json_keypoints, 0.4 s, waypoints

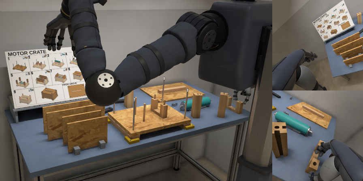R 299 -634 84, 6 25 -97, 97 -24 0, 52, tips 15 14 124, 24 80 126, 6 80 125, -10 41 66, -21 39 60. L 428 446 495, 0 0 -100, -100 0 0, 96, tips 15 12 123, 21 -106 124, 4 -106 125, -13 -107 122, -28 -104 102. Base. Camera -460 987 737, 66 -66 -35, -69 -72 4
{"right": {"points": [291.1, -663.8, 200.3, 263.8, -625.1, 84.4, 333.4, -642.4, 84.4], "thumb": [14.9, 13.5, 124.0], "index": [24.1, 80.3, 125.7], "middle": [6.5, 80.3, 125.3], "ring": [-9.7, 40.5, 65.7], "little": [-21.4, 39.0, 59.6]}, "left": {"points": [427.6, 445.7, 614.7, 369.6, 445.6, 494.7, 485.6, 445.6, 494.7], "thumb": [15.0, 12.0, 123.1], "index": [21.1, -105.6, 124.2], "middle": [4.0, -106.2, 125.3], "ring": [-12.6, -106.9, 121.5], "little": [-28.2, -104.4, 102.2]}, "base": [0.0, 0.0, 0.000]}

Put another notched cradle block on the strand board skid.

{"right": {"points": [290.6, -663.3, 173.9, 263.2, -624.8, 57.9, 333.1, -642.3, 57.9], "thumb": [14.9, 13.6, 124.0], "index": [24.1, 80.4, 125.7], "middle": [6.5, 80.4, 125.3], "ring": [-9.7, 40.5, 65.2], "little": [-21.3, 39.0, 59.0]}, "left": {"points": [427.4, 446.0, 614.6, 369.4, 445.9, 494.6, 485.4, 445.9, 494.6]}, "base": [0.0, 0.0, 0.001]}
